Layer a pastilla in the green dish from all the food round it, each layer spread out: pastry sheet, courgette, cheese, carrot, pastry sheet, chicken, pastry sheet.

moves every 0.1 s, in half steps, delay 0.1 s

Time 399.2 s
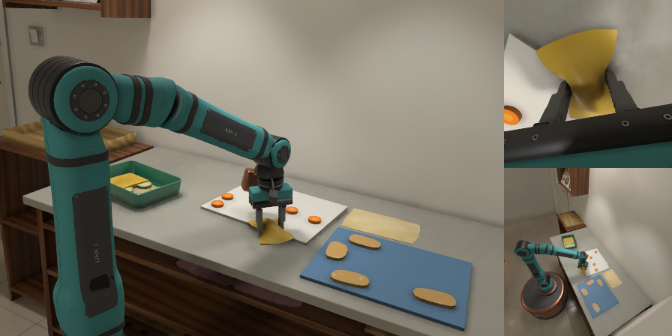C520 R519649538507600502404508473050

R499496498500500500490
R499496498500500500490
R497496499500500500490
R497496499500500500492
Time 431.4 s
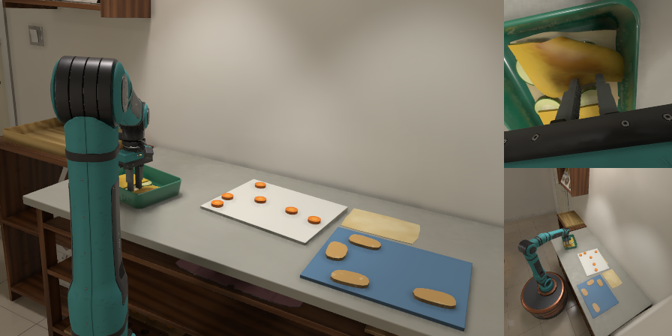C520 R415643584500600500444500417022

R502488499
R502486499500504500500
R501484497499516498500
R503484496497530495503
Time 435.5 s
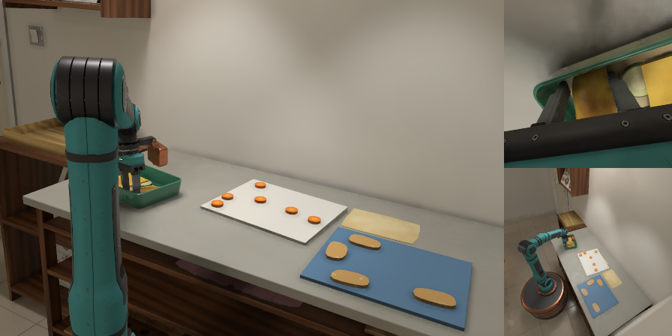C520 R414646576510599490433514573052

R491504509
R491500509
hold
hold
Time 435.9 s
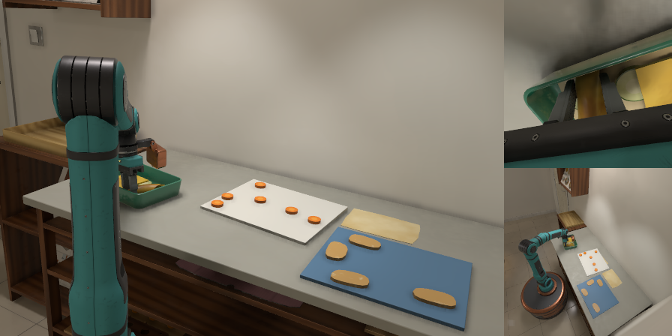C520 R413648577510599490433514573034

hold
hold
R500490500
R501480502501500502500
R500466504
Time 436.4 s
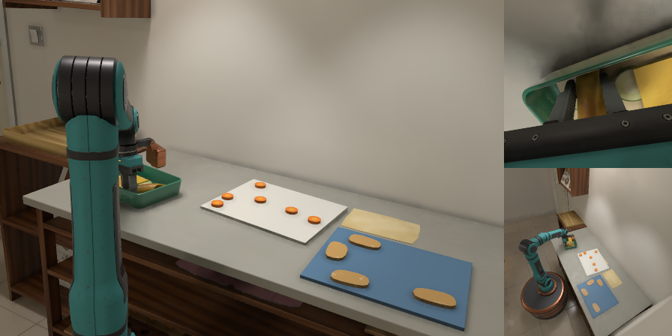C520 R413647578510599490433514573034

R499458507
R498454510
R496456511
R497470508
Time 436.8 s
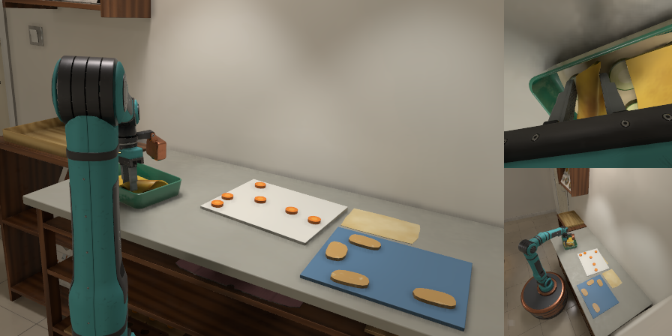C520 R412641579509599490433513573034

R499482503
hold
hold
hold
hold
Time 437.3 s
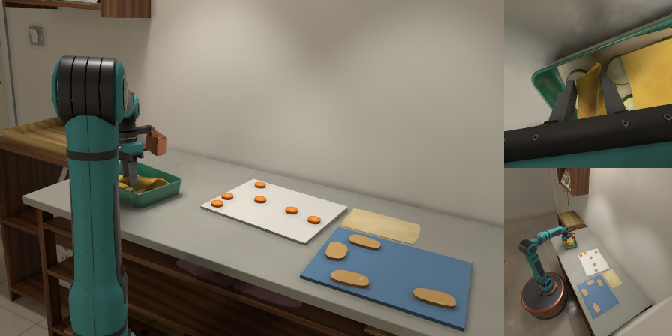C520 R412638580509599490433513573034

R503494501502500499492
R502490504501500497500
R504482507
R504478507
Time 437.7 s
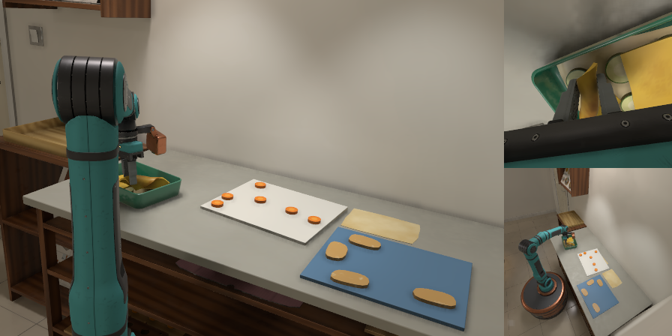C520 R412637581510599490433514573026

R504474509
R506476508
hold
R503490501500500500503
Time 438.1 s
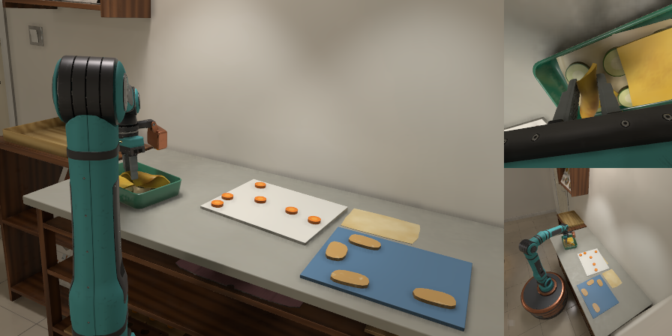C520 R413633583510599490433514573026

hold
R499496498500500500497
hold
hold
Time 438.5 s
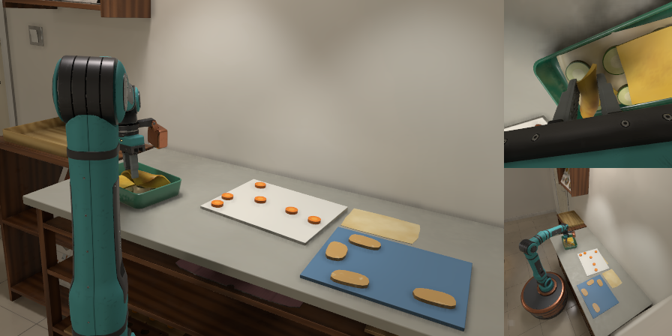C520 R413633583510599490433514573026

hold
hold
R510498488501500502500
R516498479499500503503
R522500469
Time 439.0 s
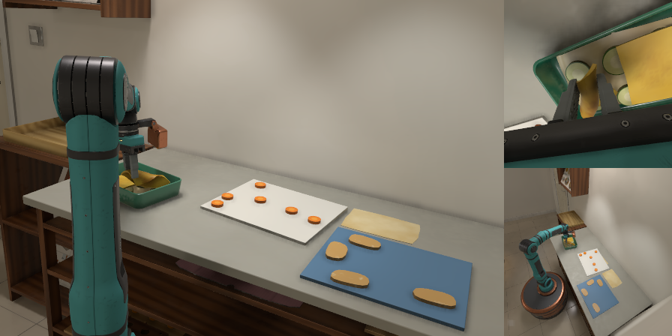C520 R413633583510599490433514573026

R523504464500500500497
R522512467500500500500
R516518474
R510524484
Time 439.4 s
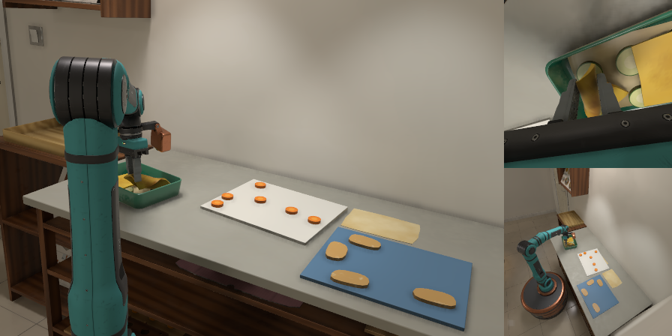C520 R417634577509599490433514573026

R505526491
R496522502
R489520510
R482516518
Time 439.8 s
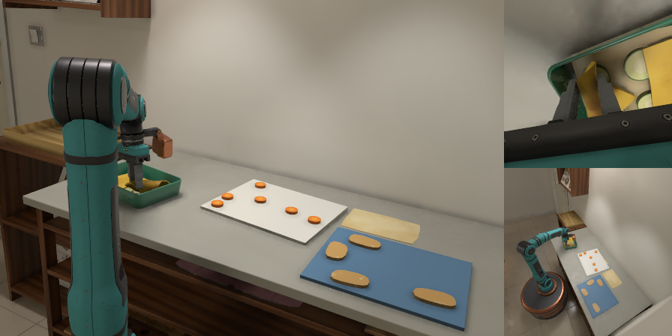C520 R418639576509599489433514573026

R479516521
R480514523
R481512520
R487508513
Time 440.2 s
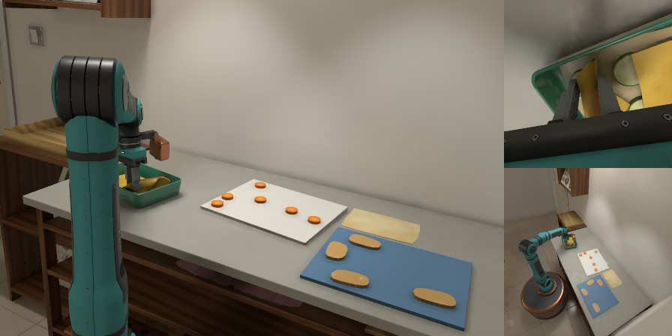C520 R415642579509599489433514573026

hold
hold
R500496500
hold
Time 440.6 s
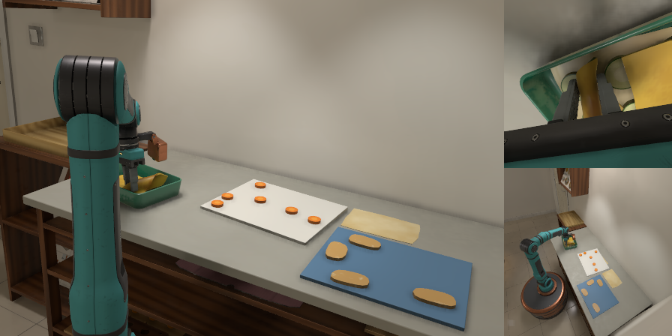C520 R413643581509599489433514573026

hold
hold
R501498497500500500524
hold
hold
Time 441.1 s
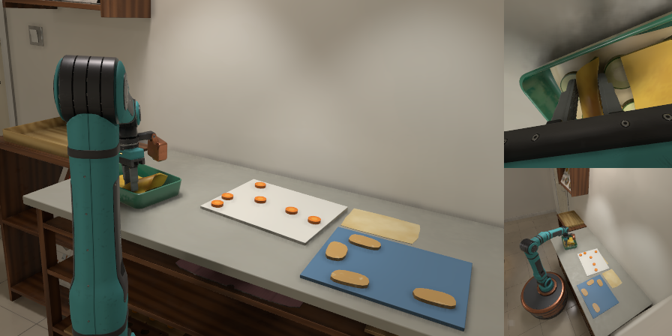C520 R413643582509599489433514573039

hold
R501498497501500502520
hold
hold
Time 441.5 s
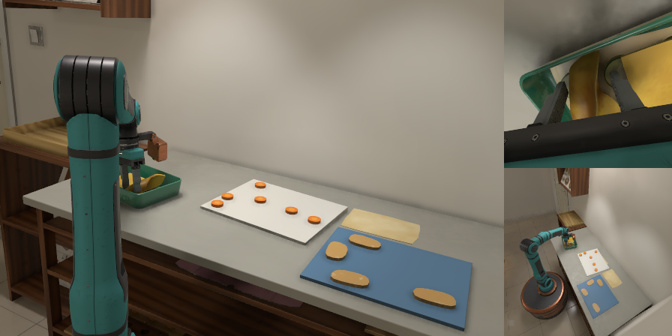C520 R413643581509599489433514573070

hold
hold
hold
hold
R502478499
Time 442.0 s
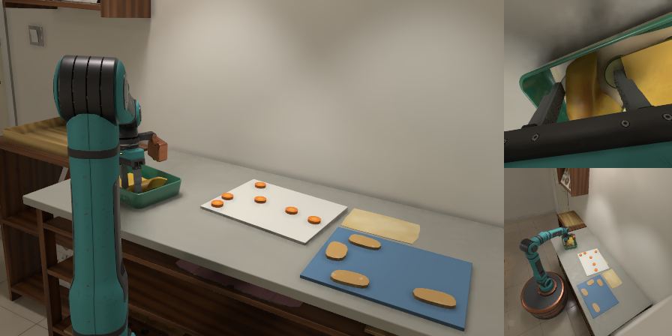C520 R413643581508599490433513573070

R504456503502498499540
R514430515506490504500
R528418529510482511500
R541424542514474515500
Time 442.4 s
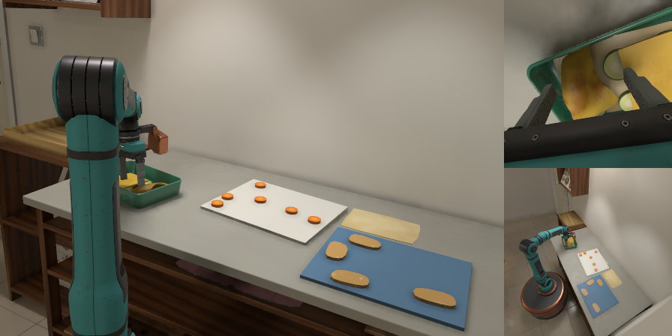C520 R414636583508599492430511571107

R545440547516474514500
R535464534512480510500
hold
R506492504
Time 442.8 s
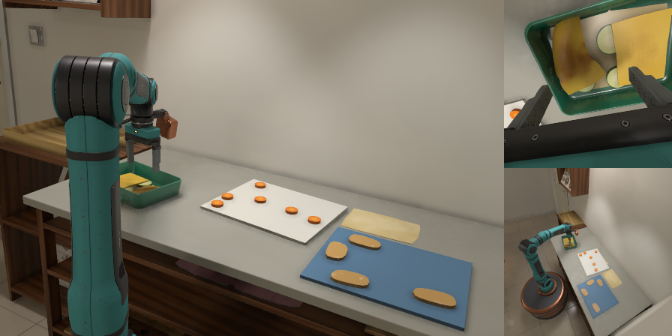C520 R421626590500600500421500561110

hold
hold
hold
R502500495500484500487
R503502492500470500475
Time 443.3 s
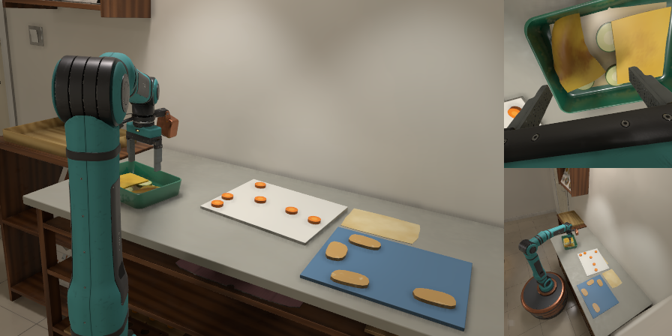C520 R421626590500600500420500561110

R503504487500456500500
R502504486500454500487
R502504486500452500500
R504504485500452500487
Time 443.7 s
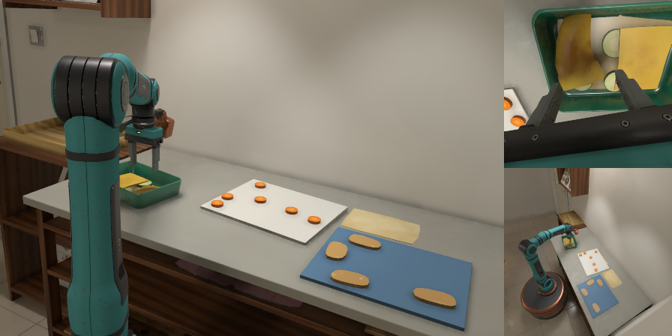C520 R421627589501600500409501542072

R504504485501452502500
R504506485501452502488
R504506485500452500500
R504506485500452500487
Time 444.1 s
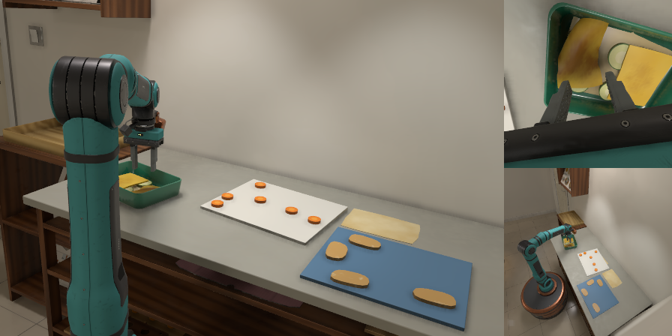C520 R422628587500600500401500511047

R504504485500452500500
R504504485500454500500
R504504485500454500500
R504506485500454500500
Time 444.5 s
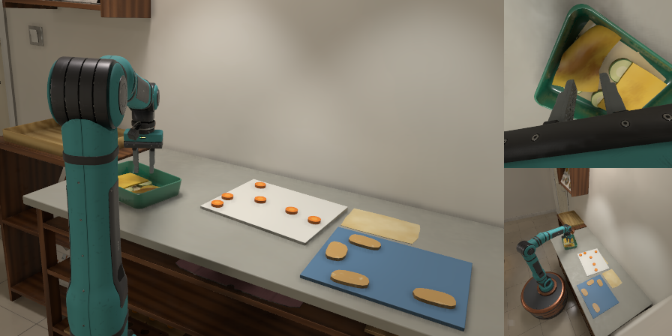C520 R422630584500600500401500483034

R504506485500452500500
R504506485500452500500
R504504485500452500500
R504504485501452502500
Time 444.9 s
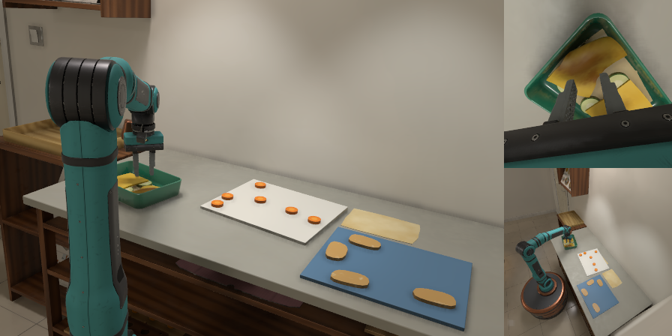C520 R422631582500600500409500459034

R504506485501452502500
R504506485500452500500
R503506487500454500500
R502502490500456500500
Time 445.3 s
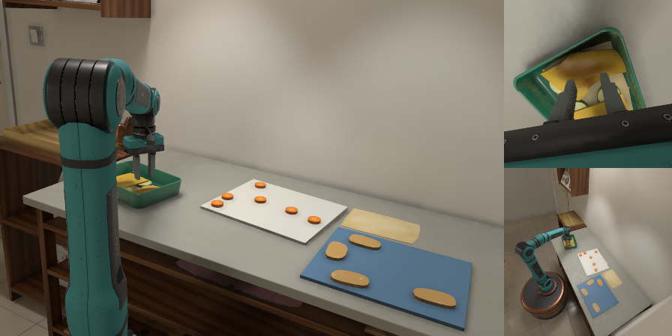C520 R423632580500600500426500432034

R501500493500468500500
hold
hold
R501498497
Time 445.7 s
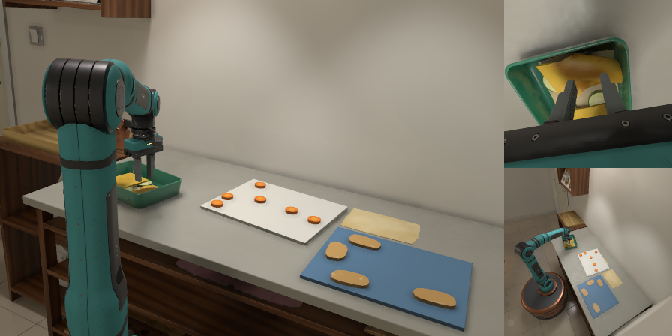C520 R423633579500600500439500421034

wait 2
R504508494
R505522491
R505540491
R502550495
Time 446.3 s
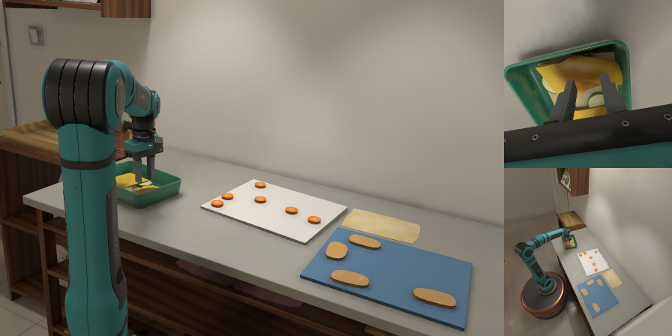C520 R424634578500600500439500421034

R499544498
R499532498
hold
hold
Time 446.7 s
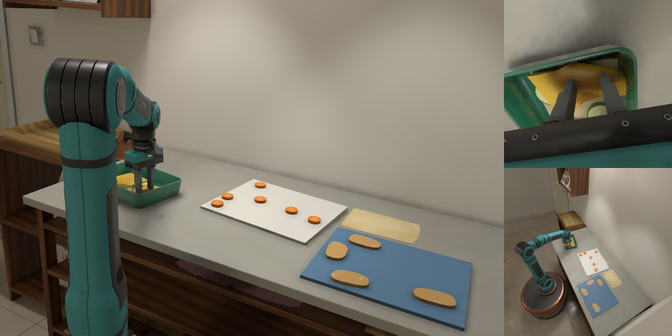C520 R424643578500600500439500421034

R499500498
hold
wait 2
R496500502
R493502508
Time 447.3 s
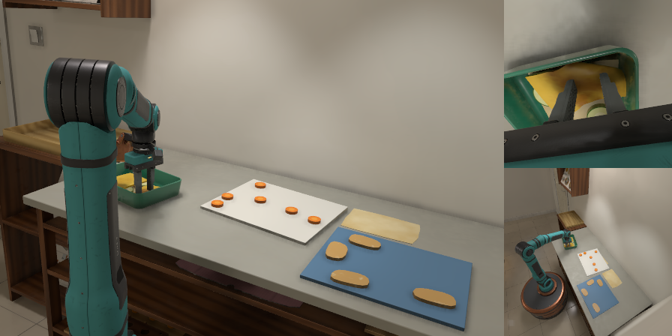C520 R424643578500600500439500421034

R488504512
R486502516
R482500518
R482500518
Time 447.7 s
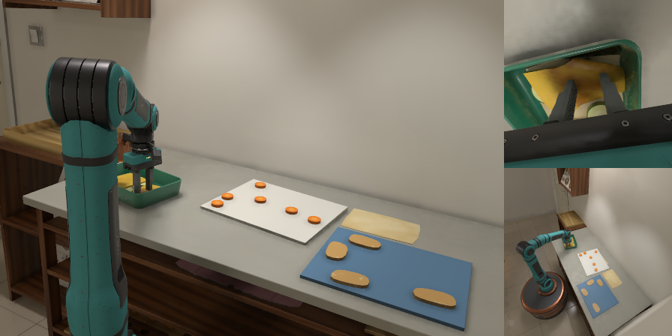C520 R422644580500600500439500421034

R484500517
R487500513
R491498509
hold
